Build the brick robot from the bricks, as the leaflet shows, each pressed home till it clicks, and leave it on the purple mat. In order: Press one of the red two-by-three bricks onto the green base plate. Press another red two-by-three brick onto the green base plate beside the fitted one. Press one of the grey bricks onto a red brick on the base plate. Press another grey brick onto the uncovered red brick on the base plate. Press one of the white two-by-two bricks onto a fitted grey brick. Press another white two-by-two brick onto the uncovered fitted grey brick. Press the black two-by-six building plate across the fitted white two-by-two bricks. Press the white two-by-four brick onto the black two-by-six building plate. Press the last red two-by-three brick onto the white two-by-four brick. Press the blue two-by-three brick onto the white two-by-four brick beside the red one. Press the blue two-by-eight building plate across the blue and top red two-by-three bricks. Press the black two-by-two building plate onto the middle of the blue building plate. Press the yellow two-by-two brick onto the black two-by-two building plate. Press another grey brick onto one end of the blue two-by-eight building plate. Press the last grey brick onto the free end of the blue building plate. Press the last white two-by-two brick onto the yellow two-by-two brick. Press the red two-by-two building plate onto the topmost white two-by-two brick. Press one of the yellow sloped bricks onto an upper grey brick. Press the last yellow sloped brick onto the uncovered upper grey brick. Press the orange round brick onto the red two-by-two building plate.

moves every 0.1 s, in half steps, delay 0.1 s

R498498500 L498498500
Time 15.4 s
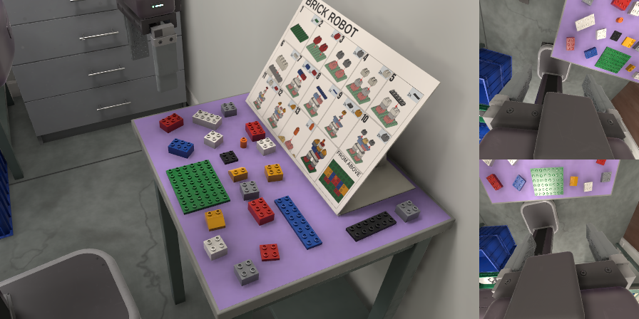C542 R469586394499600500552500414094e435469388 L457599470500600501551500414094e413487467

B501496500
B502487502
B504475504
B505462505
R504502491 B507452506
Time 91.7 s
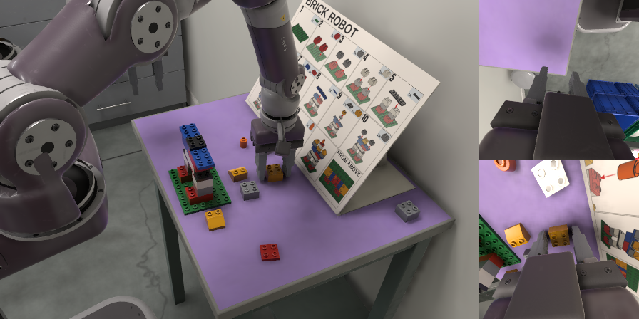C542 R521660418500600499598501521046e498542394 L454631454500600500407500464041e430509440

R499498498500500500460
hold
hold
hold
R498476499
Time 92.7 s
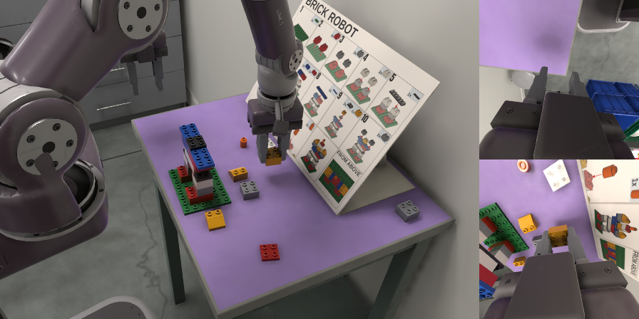C542 R518646418501600500598499521030e493529391 L454631454500600500407500464041e430509440

R413438479498490501500
R405448477499488502500
R401454476499488504500
R403456476499490504500
R417470478499492502500
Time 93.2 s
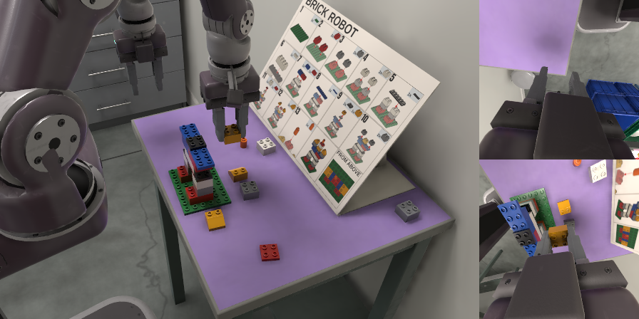C542 R496630413501600500595499530030e476511385 L454631454500600500407500464041e430510440

R436486483499492502500
R463500490
R486506496
R497506497
hold
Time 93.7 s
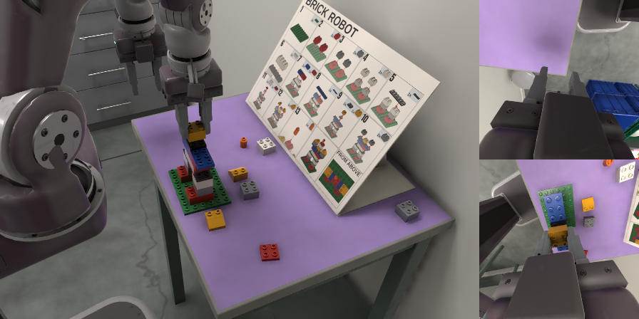C542 R482626409500600500594500535030e468506383 L454631454500600500407500464041e430510440

hold
hold
hold
R501504498
R501510496
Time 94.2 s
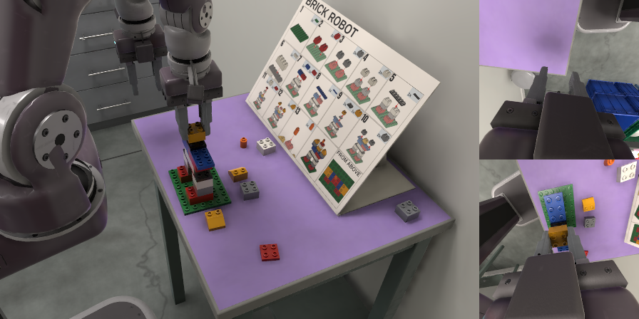C542 R482627409500600500594500535030e468506383 L454631454500600500407500464041e430510440

R501510496
R499506498
R498502501
R498500501
hold
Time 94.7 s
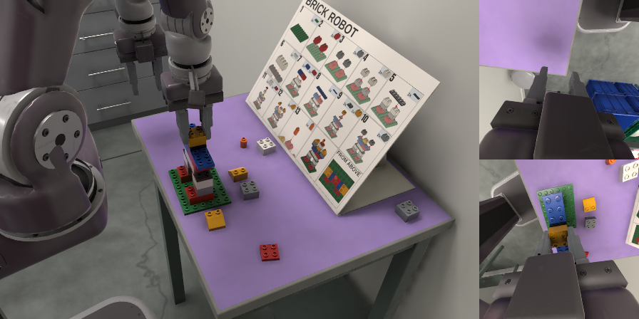C542 R482629409500600500594500535030e469508384 L454631454500600500407500464041e430510440

R498502501
R498506499
R499510498
R499514496
R499514496
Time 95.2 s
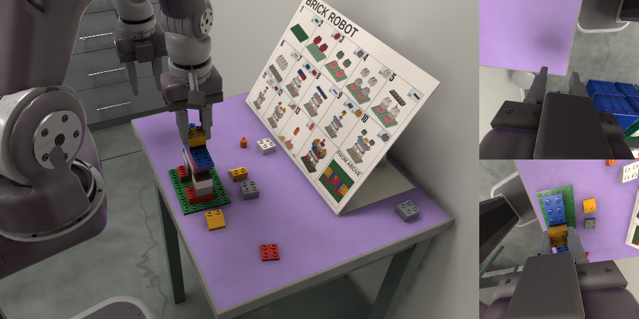C542 R482630409500600500594500535030e469508385 L454631454500600500407500464041e430510440

R499512496
hold
R499506496
R499500496
hold
hold
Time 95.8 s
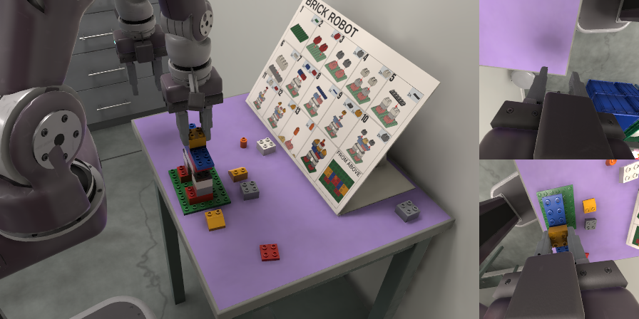C542 R482630409500600500594500535030e470508385 L454631454500600500407500464041e430510440

R499498498
hold
hold
R499498498500500500513
hold
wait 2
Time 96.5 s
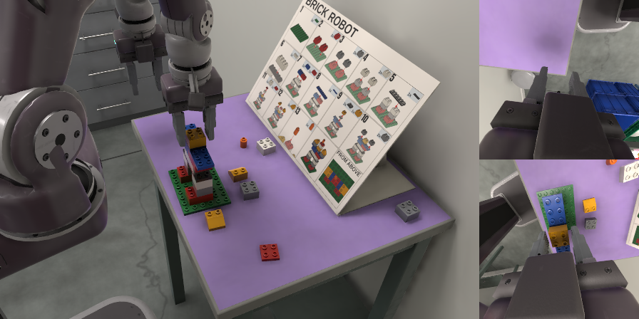C542 R482630409500600500594500535043e470508385 L454631454500600500407500464041e430510440

R500490500
R500472500
R512458493500500500507
R537458479
R563474467
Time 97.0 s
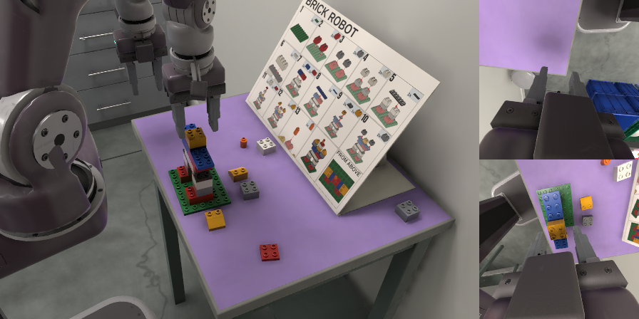C542 R484624408500600500594500535050e468505381 L454631454500600500407500464041e430510440

R579500461
R584522458
R582536458
R572550463499500498500
R553568471
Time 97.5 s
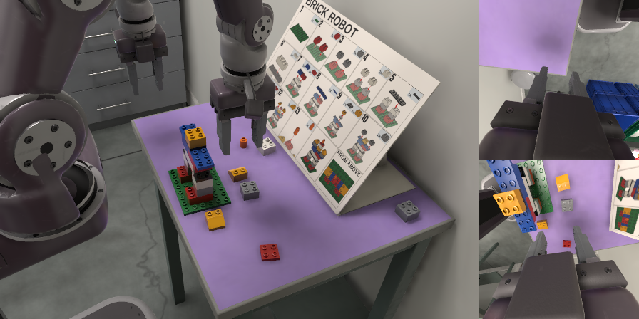C542 R505627398499600500594501535050e481507376 L454631454500600500407500464041e430510440

R534576480
R515568490
R503550495
R499528498
R499512498
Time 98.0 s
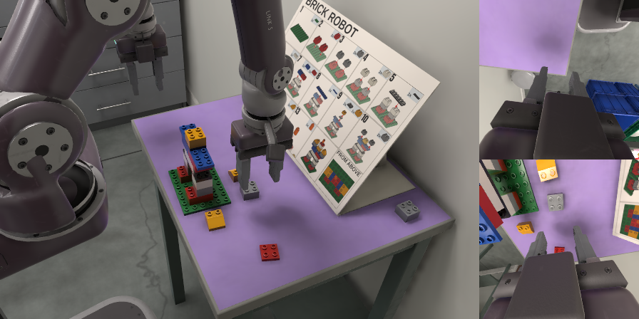C542 R511644395499600500594501535050e493520380 L454631454500600500407500464041e430509440

hold
hold
hold
R498498499 B503499503
B514495514
B529490528
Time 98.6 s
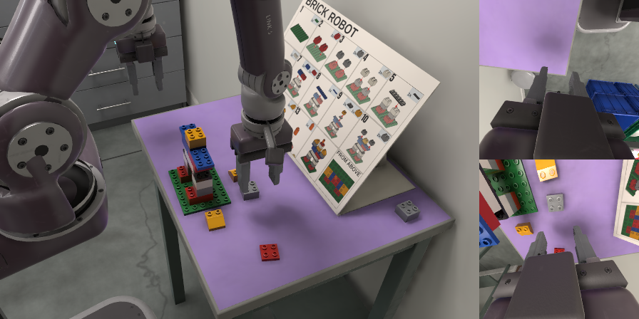C542 R511645395500600500593500536050e494521381 L454631454500600500407500464041e430510440

L508502502500500500500 B538486537
B537486536
B527490527
B513496512
hold
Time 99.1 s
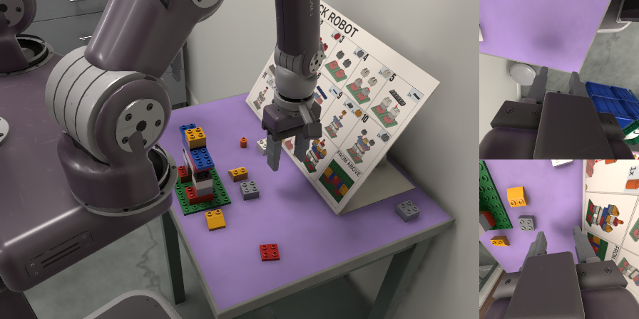C542 R527646412499600499589501546050e509522395 L463632464500600500411500454041e439510447

hold
hold
hold
hold
hold
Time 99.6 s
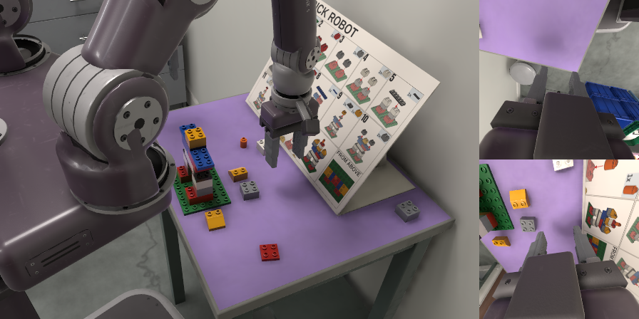C542 R525645412500600500589500546050e510522396 L461631464501600500411501453041e440510447

hold
hold
hold
R512500481502500501495 L518504488500502500504
R525502458 L536510474500504500500
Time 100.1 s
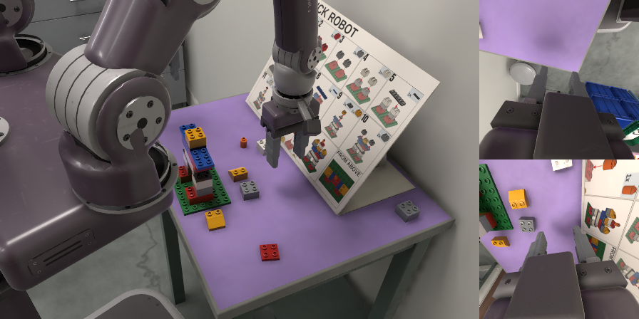C542 R525645412500600500589500546050e510521396 L461631464501600500411501453041e440510447

R540504432504500501500 L558516458500506500500
R550506412506500502500 L573522447500506500500
R554508403506502502500 L582524440500508500500
R554508403506502502500 L582524440501508498500
R553506405506500502500 L579524437499508497500
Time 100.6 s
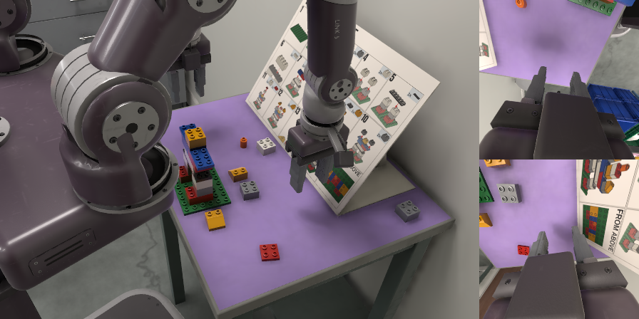C542 R536646395497600504589500546045e520522382 L477636453500600501409500458045e452515441

R557506411506500502500 L572526432499508497500
R571508436506500502500 L563526424498510499500
R586510468505500504500 L555526416498510499500
R596508508507502505500 L546526411499508497500
R595508538507502503500 L541526409499508497500
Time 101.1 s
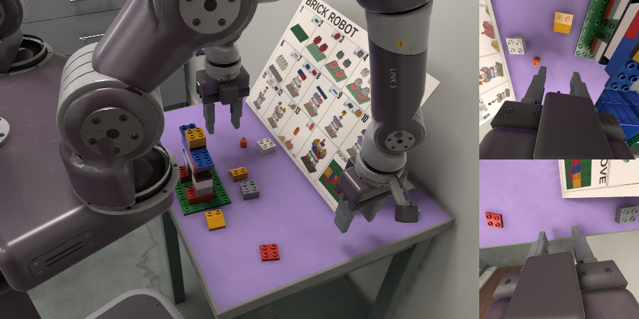C542 R555649376494599511589501546045e531528364 L496644434499600501406500466045e464525429

R592506556506500500500 L537524407498508499500
R588504561506500500500 L534522408498508499500
R572504552506502500500 L527520422496506499500
R553502540 L519514441496504499500
R530500527503500499500 L512508464499504497500
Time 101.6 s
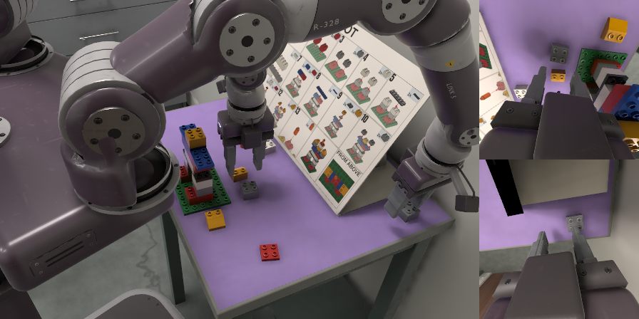C542 R579651388490598517590502544045e539542368 L507650411499600501404500472045e471533414

R516498515 L505504483
L500500494
hold
R497498501
hold
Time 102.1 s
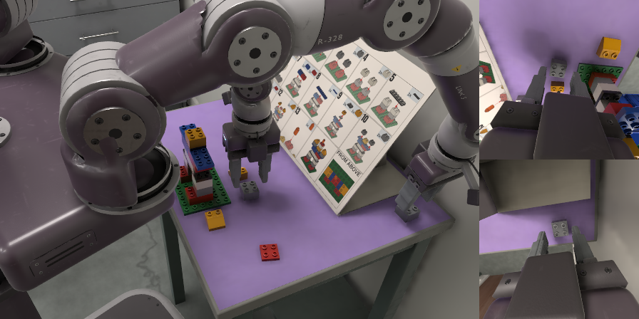C542 R584651392490598518590501544045e541547369 L509652406500600501403501474045e471535411

hold
hold
R497496501
L496498500
R496496500
L497498501
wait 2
R499508504 L499506502
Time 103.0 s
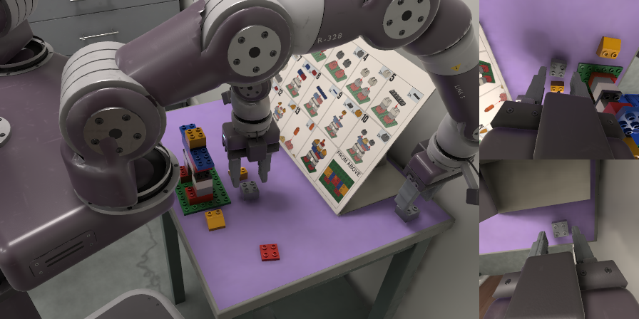C542 R583651392490598518590501544045e540546369 L508652406500600501403501474045e471535411

R499520504502502501500 L502516505
R499528504 L502526505
R497530501 L499530502
R497524501 L497526501
R496516499 L496518500
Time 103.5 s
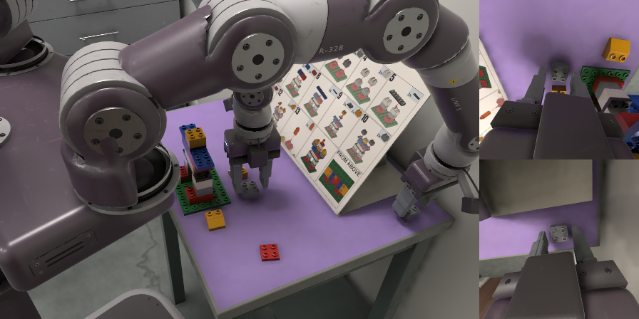C542 R584657393490598518590501544045e542551370 L509657406500600501403500474045e473540411

R498508499 L498510499
hold
hold
R497498501498500499460 L497498501500500500460
R497498501500500500460 L496498500500500500460
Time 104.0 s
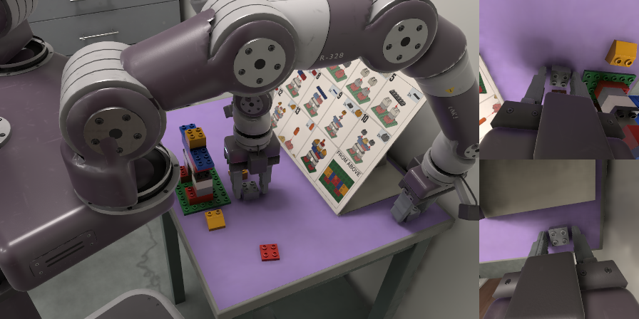C542 R584660393490598519590501544045e542554370 L509660406500600501403501474045e474542411

R497498501500500500464 L497498501500500500464
R496498499
hold
hold
hold
R490478498 L495478502501492498500
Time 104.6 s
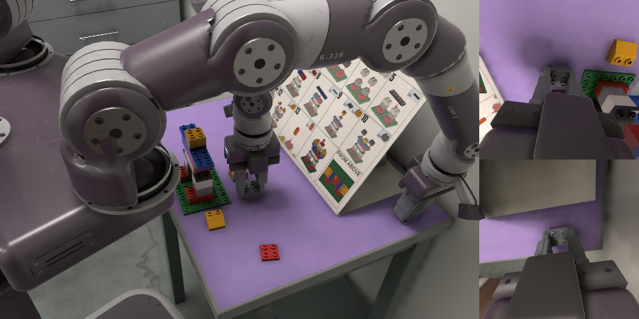C542 R584660393490598518590501544030e542554370 L509660407500600501403500474030e474542411

R477460493 L492456503501480498500
R445456480 L487444512500454500500
R413464470500500500500 L479444520499426502500
R398472464 L476450523500412500500
R396478465 L478454523500410500500
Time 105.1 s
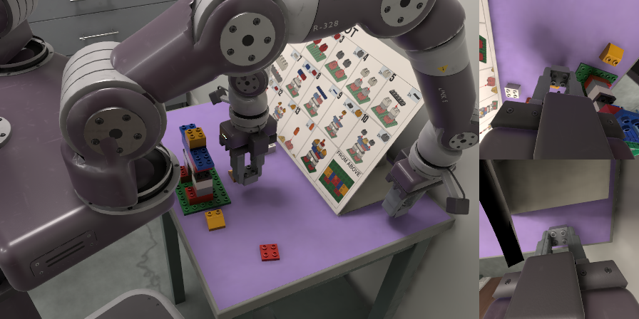C542 R573652389491598519590500543030e538540368 L507650409501600501417501444030e470533413

R395480477 L480456522500410500500
R396478495 L480458522499410502500
R404478531 L478458523497410501500
R420480561e465470549 L476458523498410499500e483480510
R443484568 L478456523500410500500
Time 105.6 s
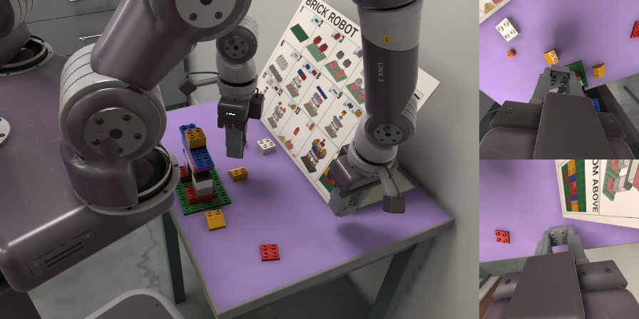C542 R547647387491598519590500543030e527526368 L502638415501600500487500401030e463522417

R464488559 L478456523500410500500
R479492537 L478458523500410500500
R490494520 L478458522499410502500
R494496509 L478456522499410502500
L478456522500410500500
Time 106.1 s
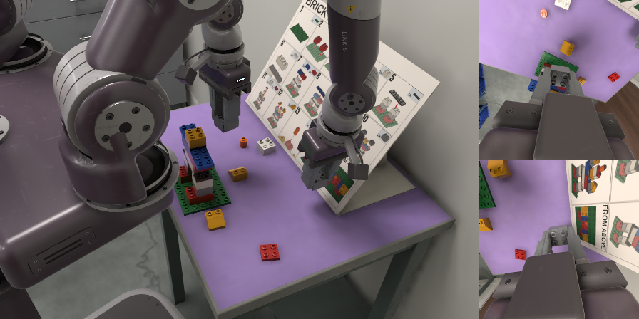C542 R538644399490598518590501544030e522523377 L496627421501600500565499424030e455513421

L478458523500410500500
L478458523500410500500
L478458522499410502500
L478458522499412502500
L482464519500426500500
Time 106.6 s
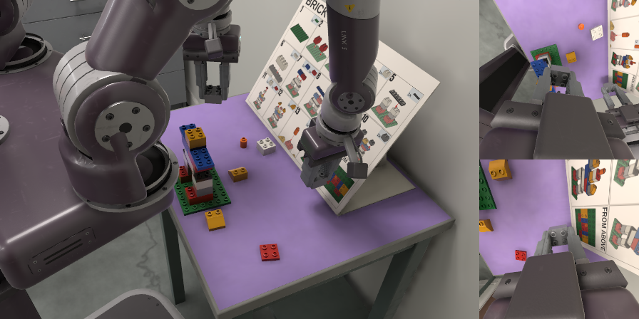C542 R538644399490598519590501544030e522523378 L491615427501600500600499499030e445505424

L486474514500446500500
L490484509499466502500
L494492504500484500500
L497496501502494501500
hold
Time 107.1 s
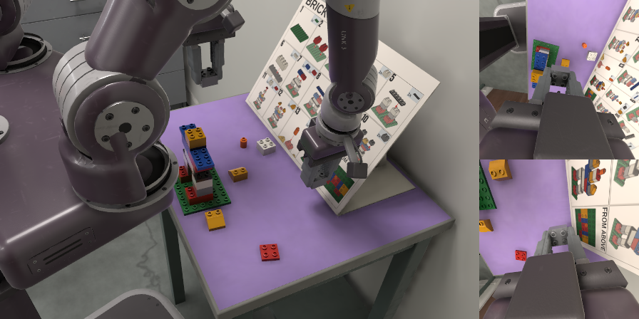C542 R538644399490598518590501544030e522523378 L488609431501600500591499542030e440501425

L498498499500500500500
hold
hold
B499500499
B491504492
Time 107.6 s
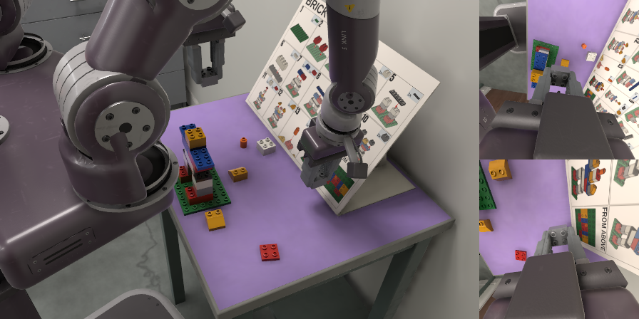C542 R538644399490598518590501544030e522523378 L488609431501600500590499543030e440501425

B479509480
B469513470
B469513471
B480509481
hold
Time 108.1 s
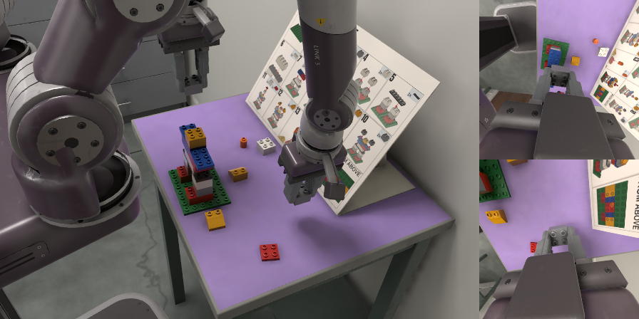C542 R527644387492598519593500537030e510522367 L479609422501600501593499536030e431501420

hold
hold
hold
hold
hold
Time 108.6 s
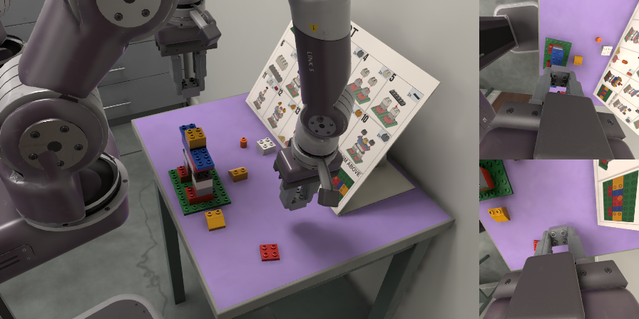C542 R527645386491598519593501536030e508523365 L480610422500600500594500535030e431501420

hold
hold
hold
hold
L496514499
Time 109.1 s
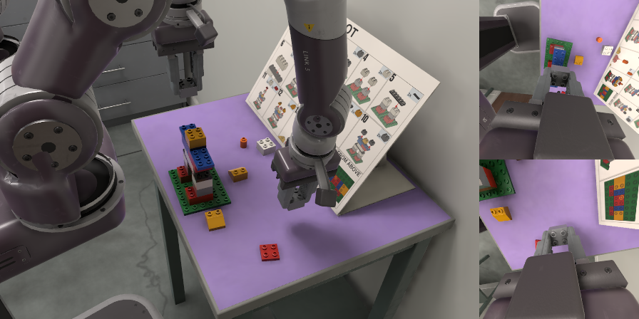C542 R526644386492598519593501536030e508523365 L479609421501600500594499535030e431501420

L496534501
L498556501
L499568502500500500500
L499562502
L498546501
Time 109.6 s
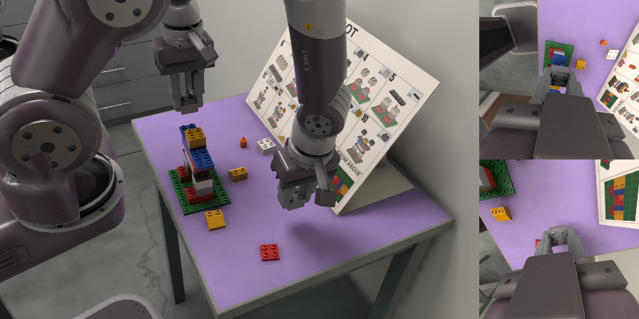C542 R526644386492598519593501536030e508523365 L479620421500600500594500535030e438507420

L496528501
L498512499
hold
L498500501
hold
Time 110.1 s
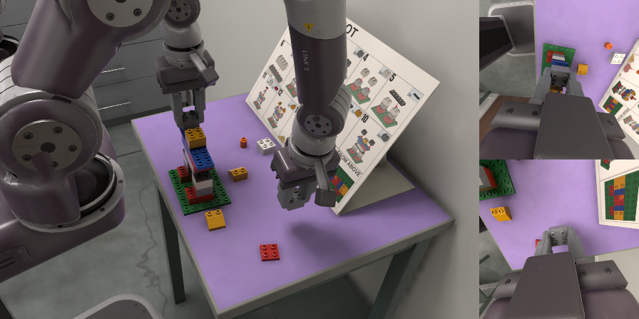C542 R526644386492598519593501536030e508523365 L479628421500600500594500535030e443511420

hold
L496506499
L495512496
L495510496
L496506499
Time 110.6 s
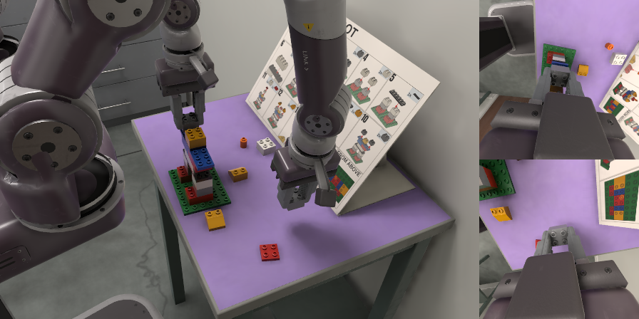C542 R526644386492598519593501536030e508523365 L479629421500600500594500535030e443512420

L497502503
hold
L497502503
L497504503
L497508503
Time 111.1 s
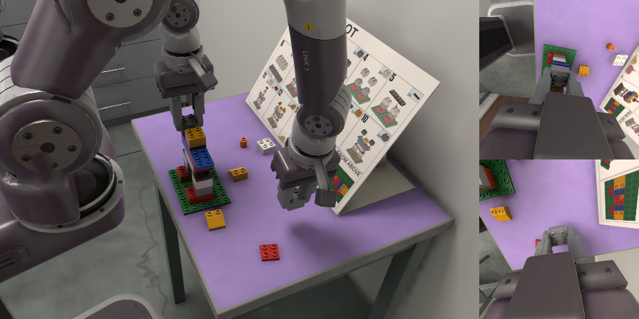C542 R526644386492598519593501536030e508523365 L479630421500600500594500535030e444512420

L498512501
L498512499
L498512499
hold
hold
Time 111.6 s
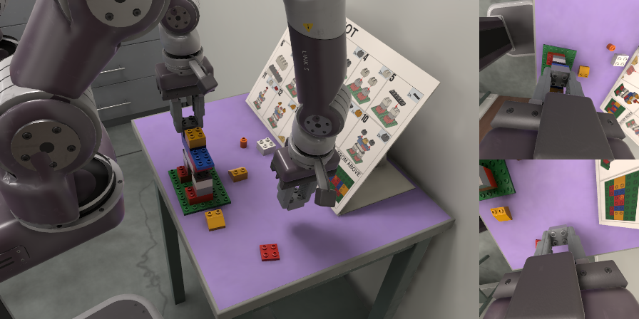C542 R526644386492598519593501536030e508523365 L479631421500600500594500535030e445513420

L498506499
L498502499
L498500499
hold
hold
L498500499500500500511
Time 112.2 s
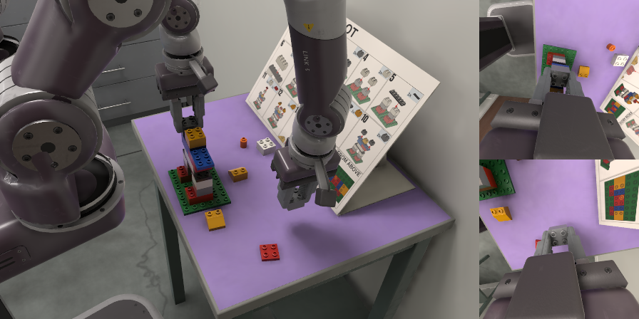C542 R526644386492598519593501536030e508523365 L479631421500600500594500535030e444513420

hold
hold
hold
R493488502 L498486501
R484470506 L498466501
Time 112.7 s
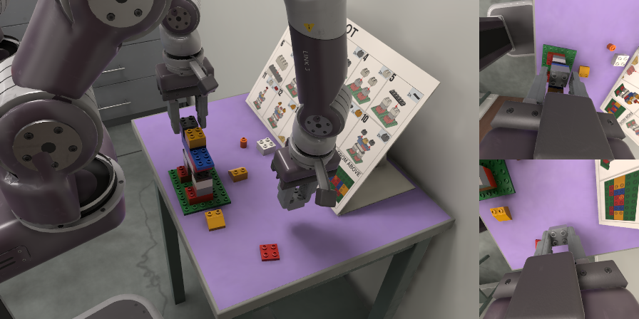C542 R526644386492598519593501536030e508523365 L479631421500600500594500535041e445513420

R461458511 L512456508500518500504
R428454522 L540458520500546500500
R409454531 L565478532500568500500
R402458533 L580508539500582500500
R398462532 L586528541500588500500
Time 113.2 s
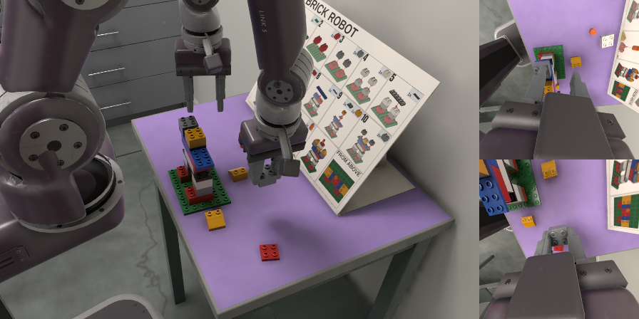C542 R511633391493598519593500535030e496512367 L489623426500600500600500498045e444511422

R398464532501500502500 L586534541501590498500
R405472530 L586534541499590496500
R422484524 L586536541499590496500
R449496516 L575552535501578498500
R477506508 L556574528501558498500
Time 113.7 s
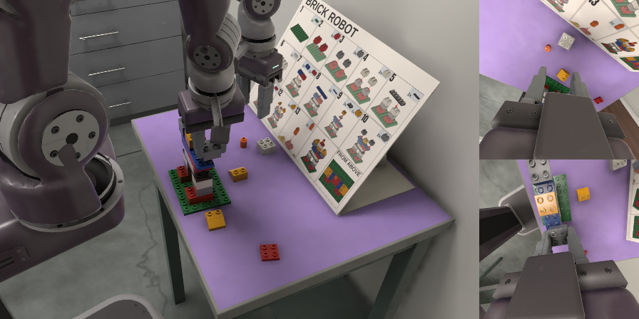C542 R488626398493598519593500535030e478504370 L512632437500600499566500425045e460527429

R493506502 L535582517501536496500
L515572507501516496500
R496500499 L502550501
L498528499
L498512499501500498500
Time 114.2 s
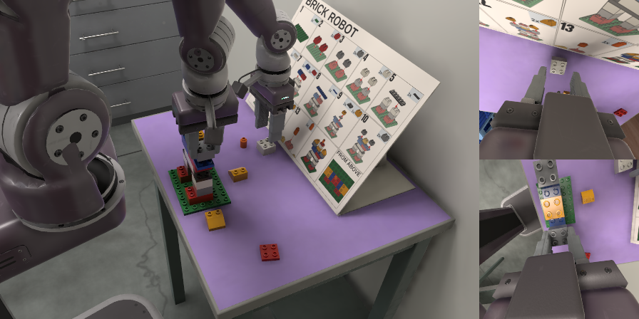C542 R486628399492598519593501536030e476505371 L519650441500600500548500412045e468545432

hold
hold
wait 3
R498498499
L499498498
hold
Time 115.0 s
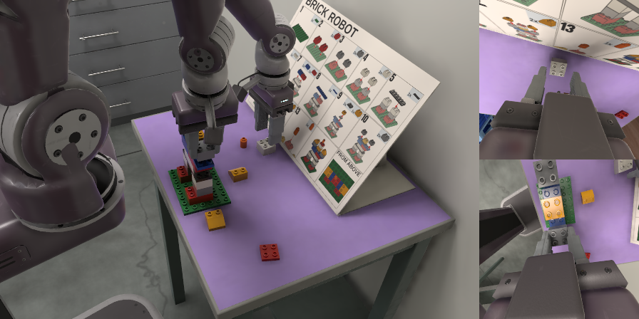C542 R486628399492598519593501536030e476505371 L519651441500600500548500412045e469546432

hold
hold
R497506497 L496508501
R497512495 L493520502
R497512497 L495530503
R496506499 L498532501
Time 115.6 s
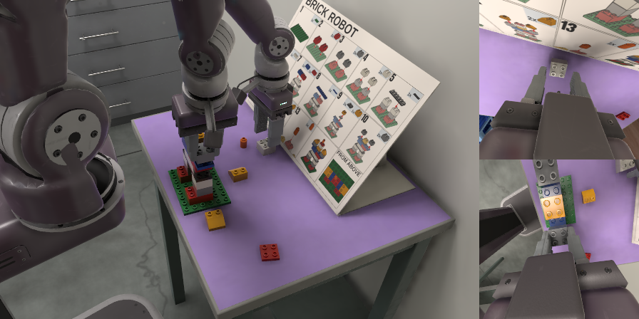C542 R486629398492598519593501536030e476507371 L519653441500600500548500412045e469548432

R496502501 L498526501
R498500501 L498518499
R497500503
R497502503 L500502500
R498506501
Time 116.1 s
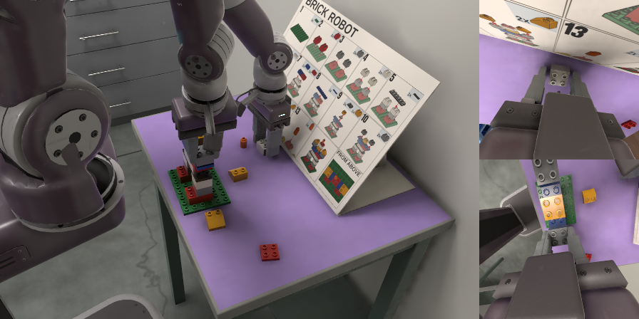C542 R486630398492598519593501536030e476508371 L518660441500600500548500412045e470553432

R499510498 L498500501502498501460
R499512498 L498498499502498501460
R499510498 L498498499500500500460
R499510498
hold
